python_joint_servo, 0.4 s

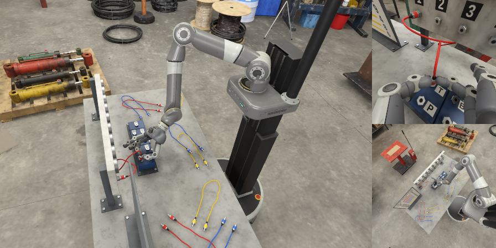R joints 36 69 26 115 -22 -46 72, 666 32 939, 73 37 -57, 48 -88 5, 7, tips 0 -17 158, 30 94 177, 0 14 162, -30 95 177. Torso joints 970. Base. Camera 835 868 1989, -32 -65 -69, -93 37 8
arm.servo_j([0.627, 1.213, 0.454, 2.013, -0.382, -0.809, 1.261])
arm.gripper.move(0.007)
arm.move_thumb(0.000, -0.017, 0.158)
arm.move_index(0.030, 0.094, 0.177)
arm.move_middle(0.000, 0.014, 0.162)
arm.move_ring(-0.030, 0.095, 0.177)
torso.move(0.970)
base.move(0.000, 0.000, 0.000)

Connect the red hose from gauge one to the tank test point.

arm.servo_j([0.625, 1.231, 0.450, 2.001, -0.384, -0.812, 1.259])
arm.gripper.move(0.000)
arm.move_thumb(0.000, 0.001, 0.146)
arm.move_middle(0.000, -0.014, 0.142)
arm.move_ring(-0.030, 0.094, 0.177)
